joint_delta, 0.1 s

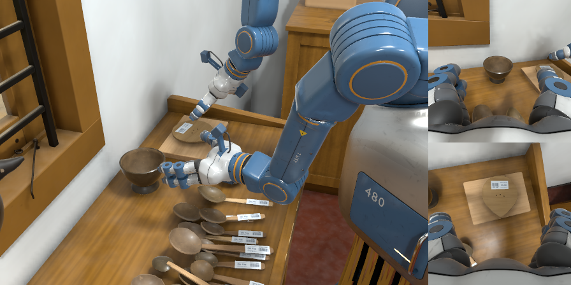R joints 42 28 -8 137 30 -38 68, 277 -495 931, 21 -51 -83, -87 -48 7, 115, tips 0 -82 109, 15 81 111, -15 80 111. L joints -29 87 3 95 -28 -64 83, 430 -311 926, 45 -88 -16, -87 -47 13, 112, tips 0 68 116, 15 -67 117, -15 -66 118. Torso joints 268. Camera 730 377 1448, -39 -74 -55, -89 46 -1

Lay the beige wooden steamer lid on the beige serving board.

R500500500500500501500500t500500500i500500500m500500500 L501496500506498497499499i500500500m500500500
